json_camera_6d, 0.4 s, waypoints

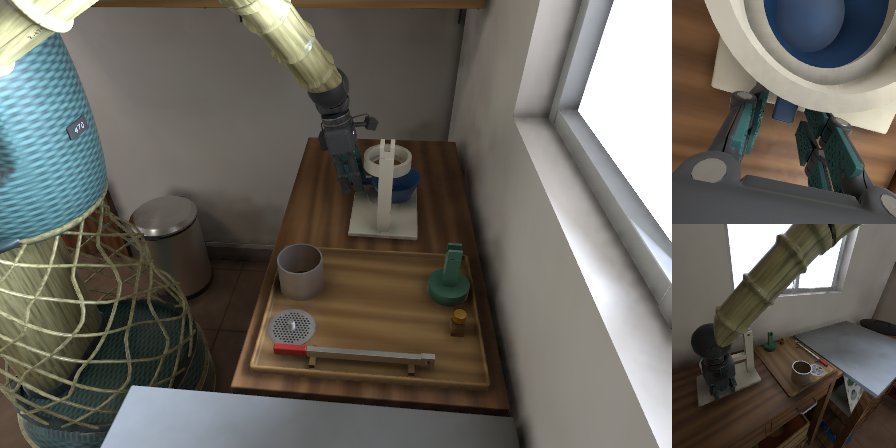R 40 -106 1095, 25 78 57, -13 61 -78, 40. Base. Camera 655, -2 -78 -62
{"arm": {"position": [0.040, -0.106, 1.095], "rotation": [0.960, -0.118, -0.253, -0.129, 0.614, -0.778], "gripper": 0.040}, "base": [0.000, 0.000, 0.000]}

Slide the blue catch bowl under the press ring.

{"arm": {"position": [0.052, -0.101, 1.097], "rotation": [0.919, -0.219, -0.327, -0.130, 0.615, -0.777], "gripper": 0.040}, "base": [0.000, 0.000, 0.000]}
